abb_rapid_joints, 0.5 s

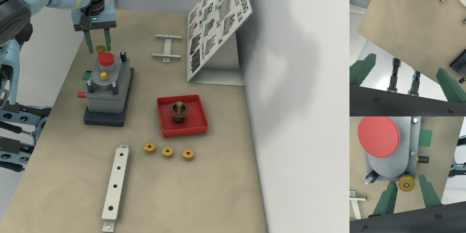R joints 12 145 47 121 137 -73 153, 398 -184 130, 2 0 -100, -99 10 -2, 40. L joints 155 21 -79 85 -62 112 -107, 471 82 234, 0 0 -100, 0 -100 0, 110. Torso joints 274. Base. Camera 337 -944 661, 26 61 -75, 94 -33 5
T_ROB_R: MoveAbsJ [12.4,144.7,46.8,121.0,136.7,-73.1,153.4], vmax, fine, tool0;
T_ROB_R: g_MoveTo 39.8;
T_ROB_L: MoveAbsJ [154.8,20.5,-78.8,85.1,-62.3,112.1,-107.1], vmax, fine, tool0;
T_ROB_L: g_MoveTo 110.0;
Set_torso [273.8];
Set_base [0.0,0.0,0.0];

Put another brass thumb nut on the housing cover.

T_ROB_R: MoveAbsJ [7.4,132.2,55.3,113.1,130.3,-90.9,100.9], vmax, fine, tool0;
Set_base [0.1,0.0,0.0];
